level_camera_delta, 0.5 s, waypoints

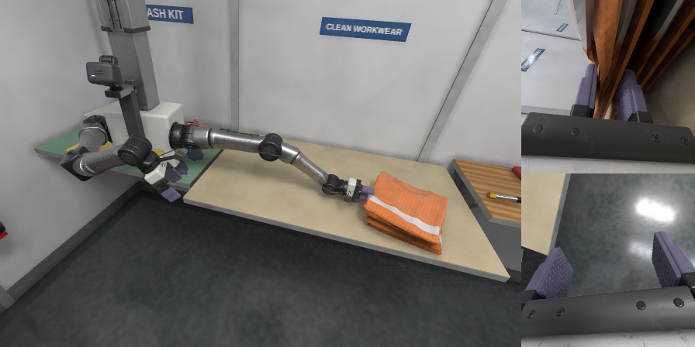R -263 534 675, 52 85 11, 21 0 -98, 94. L 521 686 869, 94 0 -35, 0 100 0, 25. Base. Camera 1555, 3 57 82, 100 -5 0

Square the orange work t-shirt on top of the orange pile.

R501500500500500501500 L499497501496499501475 B500500500
